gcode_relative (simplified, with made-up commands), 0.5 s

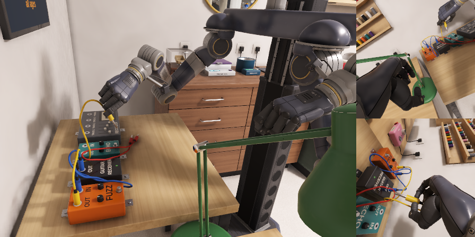R 599 -74 186, 65 -23 -73, 46 88 14, 2, tips 18 34 106, 19 57 108, 7 45 62, -10 43 55, -22 42 51. L 325 281 221, 20 -24 -95, -93 25 -26, 14, tips 17 -26 106, 17 -68 108, 6 -43 74, -10 -40 66, -21 -39 59. Base. Camera 760 566 475, -50 -76 -42, -85 53 6

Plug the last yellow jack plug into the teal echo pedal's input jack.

T1 G91 G1 X49.5 Y-74.9 Z-48.0 A-16.5 B-17.1 C11.2 S0.0
T2 G91 G1 X-0.2 Y-0.7 Z0.3 A0.0 B0.0 C0.0 S14.3
